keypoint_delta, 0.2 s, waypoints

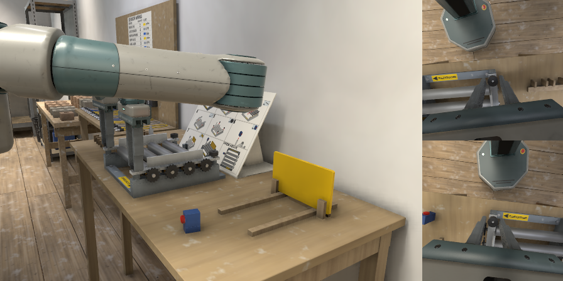R -202 280 860, 0 100 0, -50 0 87, 38. L -349 280 1098, 0 100 0, -58 0 82, 39. Base. Camera 375, 0 24 97, 100 -1 0

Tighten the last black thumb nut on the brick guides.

R499500500525499526478500474 L500500500477500471521500530 B500500500
